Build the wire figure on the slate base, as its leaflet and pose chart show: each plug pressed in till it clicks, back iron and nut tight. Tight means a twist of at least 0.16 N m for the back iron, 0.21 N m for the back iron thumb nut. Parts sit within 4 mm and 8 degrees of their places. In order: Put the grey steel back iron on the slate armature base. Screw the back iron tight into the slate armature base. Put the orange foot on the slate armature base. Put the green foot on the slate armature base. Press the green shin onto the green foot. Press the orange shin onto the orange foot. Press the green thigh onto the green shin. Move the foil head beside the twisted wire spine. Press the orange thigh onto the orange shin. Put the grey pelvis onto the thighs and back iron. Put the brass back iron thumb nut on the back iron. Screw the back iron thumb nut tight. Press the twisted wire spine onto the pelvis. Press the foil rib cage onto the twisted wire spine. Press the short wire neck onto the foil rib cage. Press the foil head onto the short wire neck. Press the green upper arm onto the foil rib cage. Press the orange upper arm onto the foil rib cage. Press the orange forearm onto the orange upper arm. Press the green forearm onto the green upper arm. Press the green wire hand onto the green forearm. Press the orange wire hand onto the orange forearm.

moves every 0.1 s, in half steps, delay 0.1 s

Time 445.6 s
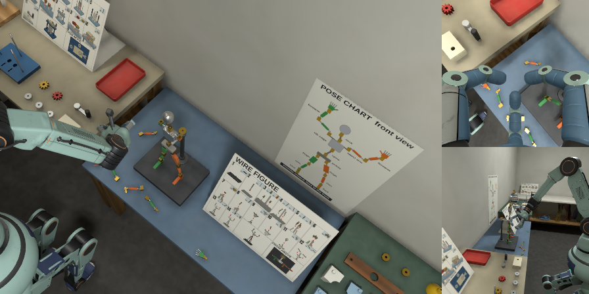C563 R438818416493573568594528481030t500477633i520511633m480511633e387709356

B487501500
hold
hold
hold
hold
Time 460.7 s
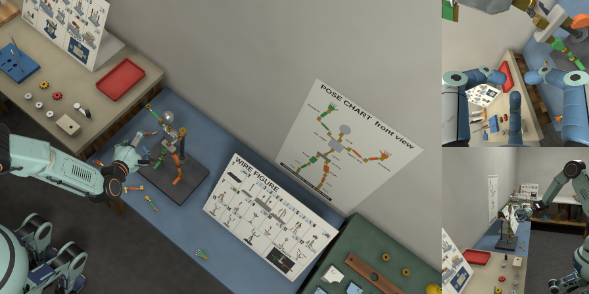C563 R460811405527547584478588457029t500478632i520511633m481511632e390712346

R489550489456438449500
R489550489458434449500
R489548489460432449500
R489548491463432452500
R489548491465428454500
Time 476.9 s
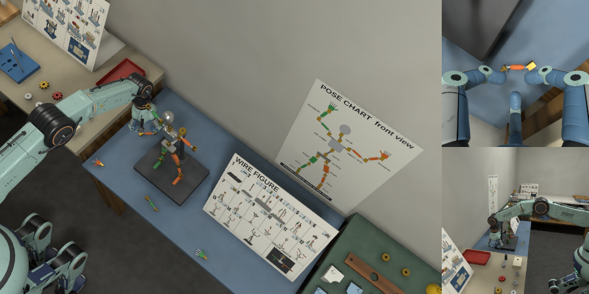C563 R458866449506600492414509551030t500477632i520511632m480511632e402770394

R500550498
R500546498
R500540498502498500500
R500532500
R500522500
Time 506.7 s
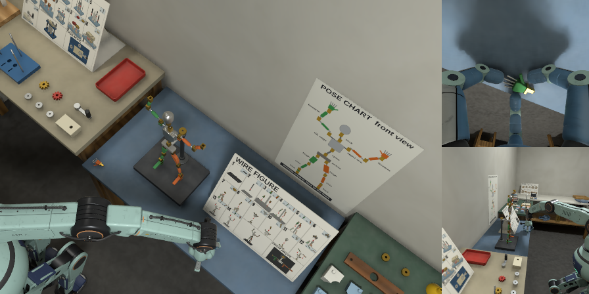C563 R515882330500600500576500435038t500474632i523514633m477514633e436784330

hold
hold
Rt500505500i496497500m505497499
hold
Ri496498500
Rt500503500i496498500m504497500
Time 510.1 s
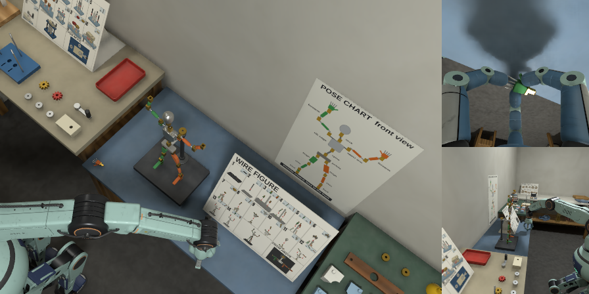C563 R515875330500600500576500435022t500480632i516509631m485509631e435778330

R490442531512506501500
R482420552520510500500
R474414568528514499500
R469404577532516500500
R467400579534518500500
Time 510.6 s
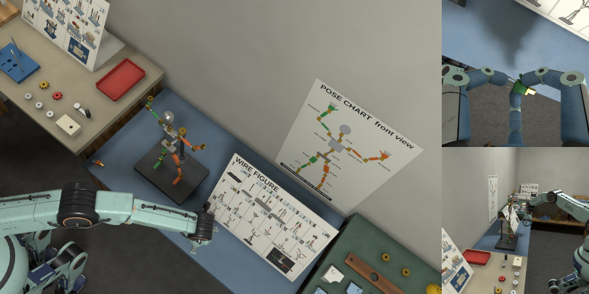C563 R510854345502598520569513429022t500480632i516509631m485509631e429757333

R463398578536520502500
R459398576536520502500t500507496i491496496
R459398576538520502500
R461400578540522503500
R463400580544526505500
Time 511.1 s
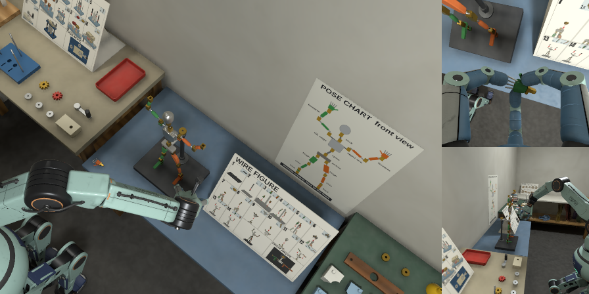C563 R501829365508588547557535426022t500480632i516509632m485509632e419738336

R465400581548530505500
R467396575553534508500
R473392563557538511500
R480382538563548513500
R482376514569556516500
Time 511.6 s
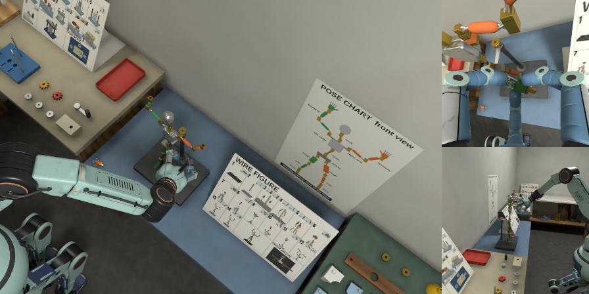C563 R493800385524559577531571437022t500480632i516509632m485509632e404721338

R482374496571558514500
R481378492567554512500
R472382515559544509500
R465388546550532504500
R461404576542522505500
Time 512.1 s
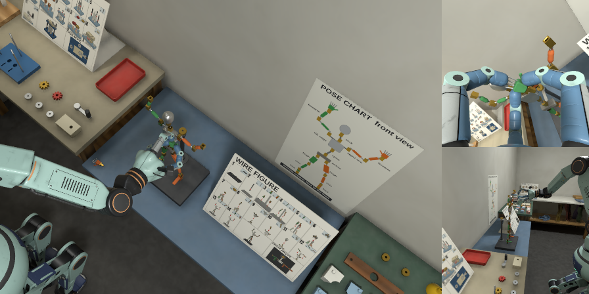C563 R486762389560511579501599486022t500480632i517509632m485509632e378705340

R463424594534512506500
R465444597527506507500i490496494
R467460591521504508500
R472482573515502508500
R476496556509500505500
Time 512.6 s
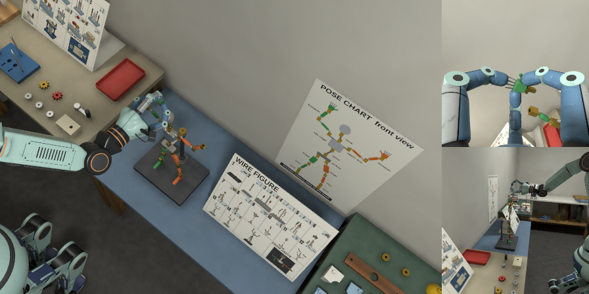C563 R478748411565497576494599509022t500480632i516509632m485509632e368702343

R484502530
R495502509
hold
hold
R490506503502504502500
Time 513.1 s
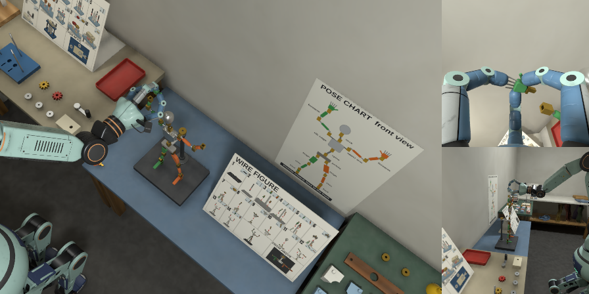C563 R476749416565496576492599512022t500480632i516509632m485509632e367702345

R479510506501508506500
R475512507501510506500
R479514506502508504500
R490512503
R498508500
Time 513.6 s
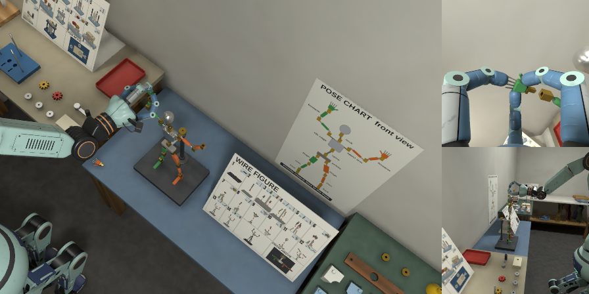C563 R471752418570498571489598514022t500480632i516509632m485509632e364701344

hold
hold
hold
R498504498500500498500
R496508496502498498500
R498510498502498498500
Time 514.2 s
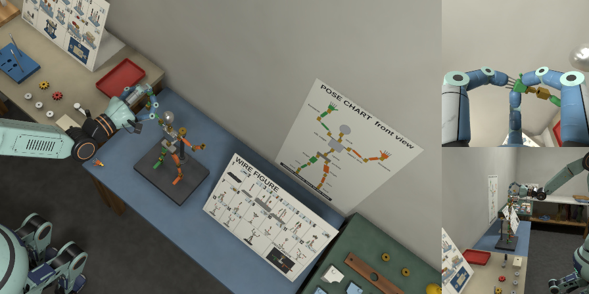C563 R470753417570497572490598515022t500480632i516509632m485509632e365701345

R500512500
R500514500
R500514500
R500514500
R500512500
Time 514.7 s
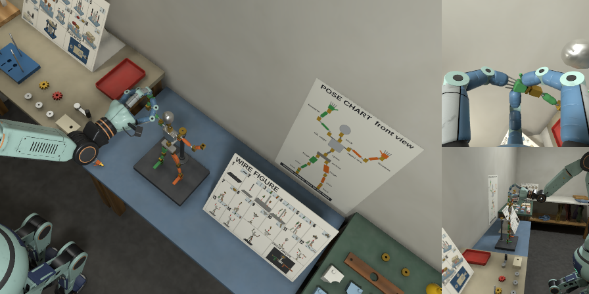C563 R470757417570496572490598515022t500480632i516509632m484508632e367702346

hold
hold
R500500498t500504497i494499497m506498497
R500498498t500502499i497500499m503500499
hold
hold
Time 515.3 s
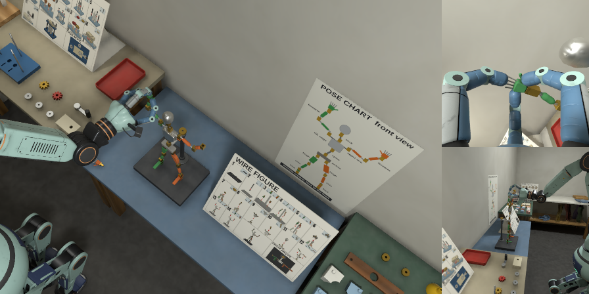C563 R470757417570496572490598515022t500480632i516509632m484508632e367702346

Rt500501499i498500499m501499499
Rt500500499i499500500m500499500
Rt500498500i502501500m498501500
R500498500t500497500m498501500
Ri502501500
Rt500499500
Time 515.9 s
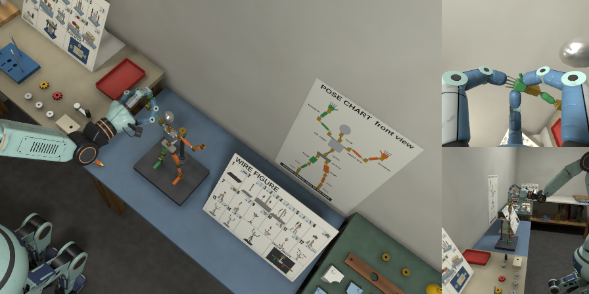C563 R470756417570496572490598515026t500477632i518510632m483510632e367702346

hold
hold
R494500495
R486502484
R486502484i501501500m498501500
R493502491
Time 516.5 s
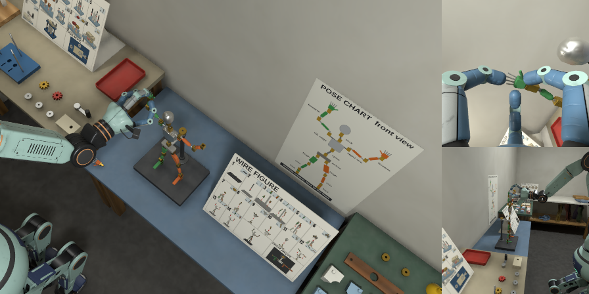C563 R468757415570496572490598515028t500477632i519511632m482510632e365701345

Rt500500501
Rm499501500
hold
R487506492492498497500t500511500i491495500m509495500
R468518478481494490500t500503499i497498499m503498499
R458536477464488478500t500504500i497498500m503498500
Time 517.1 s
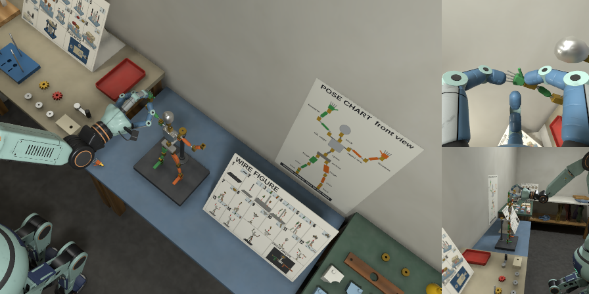C563 R466758414569498573492599511022t500482633i516510633m483509633e363700343

R459556489448480466500t500503500i496497500m504498500
R465570504437474457500t500503501i496498501
R467576508431468450500t500504500i496498500
R467578508433462448500t500501499i498499499m502499499
R465578506436458446500t500505497i494496496m506497496
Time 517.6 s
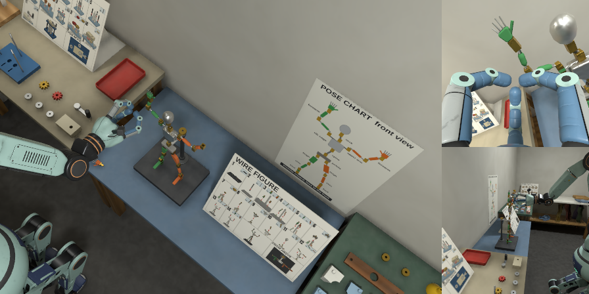C563 R456773413556514581526590466012t500485633i512507633m488507633e365701343

R467576506442454447500t500501499i498499499m502499499
R467576506444448445500t500503498i495497497m505497497
R467574506448444444500t500498502i502501502m498501502
R465572506452440444500t500501500i499499500m501499500
R465572506458436447500t500500502i503502502m497502502
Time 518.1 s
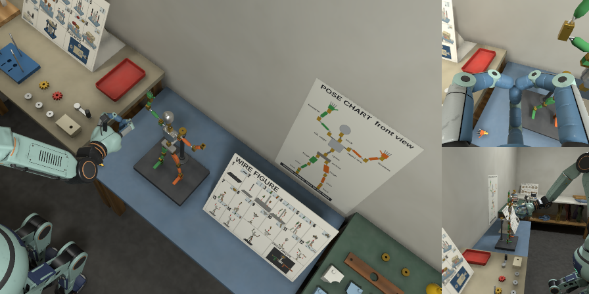C563 R445797415530541586585530457005t500488631i508505631m492505631e374705347

R467570504462434447500t500500501
R465572504466432446500
R465570504470430446500
R467568504475428451500m500500501
R468568502479426451500
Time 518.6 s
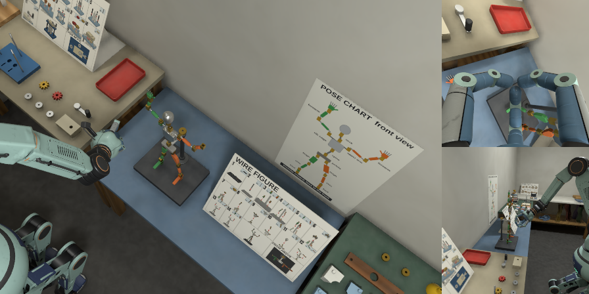C563 R435817416503561579596475516009t500488633i510506632m490506632e384710351

R468568502483422452500
R466566502485420454500
R468566502489420456500
R468564502493418459500
R468564502496416463500
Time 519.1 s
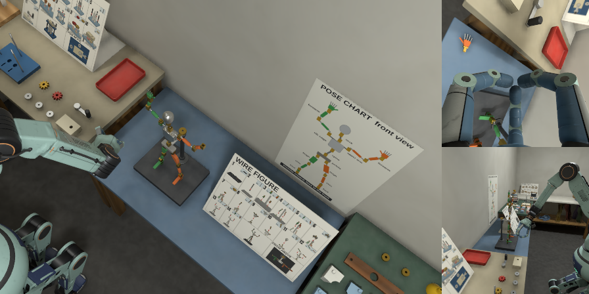C563 R427834416482574565549450571009t500488633i510506632m490506633e391717357

R468564502498414466500
R468564502500414466500
R468562500504414468500
R470556501505418474500
R472552501504426478500
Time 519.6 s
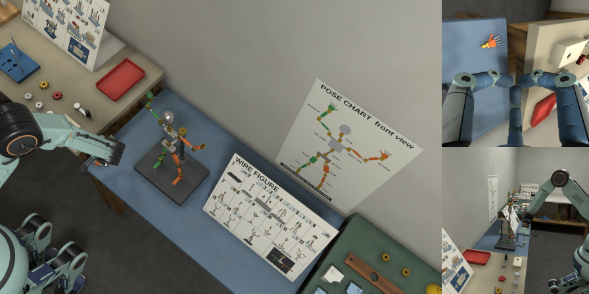C563 R417853416464585539459448575008t500488633i510506632m490506633e398729369

R478544501504438482500
R482534500505450489500
R488522501503468492500
R494510499500486496500
hold
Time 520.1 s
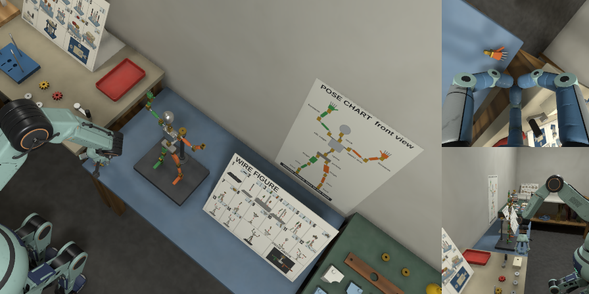C563 R412862416460588525425453547008t500488633i510506632m490506633e398734374

R500500500500500500500
R500500500
Rt500504504i497498501m503498501
Rt500507500
Rt500510495i497498501m503498501
Rt500510494i497498500m504498500
